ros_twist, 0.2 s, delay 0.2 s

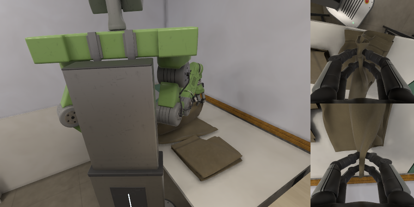R 453 -393 167, 10 -16 -98, 88 47 2, 0, tips 19 -9 146, 18 7 147, -18 7 146, -18 -9 146. L 271 -66 88, 7 -15 -99, 79 61 -3, 1, tips 19 3 147, 18 -14 147, -18 -9 147, -18 7 147. Base. Camera -581 -154 684, 89 6 -44, 4 -100 -6

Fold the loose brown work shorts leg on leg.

right_twist: {linear: {x: -0.032, y: -0.020, z: -0.048}, angular: {x: 0.09, y: -0.15, z: 0.04}}
right_gripper: {position: 0.000}
right_thumb: {thumb_x: 0.000, thumb_y: 0.000, thumb_z: 0.000}
right_index: {index_x: 0.000, index_y: 0.000, index_z: 0.000}
right_middle: {middle_x: 0.000, middle_y: 0.000, middle_z: 0.000}
right_ring: {ring_x: 0.000, ring_y: 0.000, ring_z: 0.000}
left_twist: {linear: {x: -0.015, y: -0.005, z: -0.019}, angular: {x: 0.03, y: -0.10, z: -0.14}}
left_gripper: {position: 0.000}
left_thumb: {thumb_x: 0.000, thumb_y: 0.000, thumb_z: 0.000}
left_index: {index_x: 0.000, index_y: 0.000, index_z: 0.000}
left_middle: {middle_x: 0.000, middle_y: 0.000, middle_z: 0.000}
left_ring: {ring_x: 0.000, ring_y: 0.000, ring_z: 0.000}
cmd_vel: {linear: {x: 0.000, y: 0.000}, angular: {z: 0.00}}
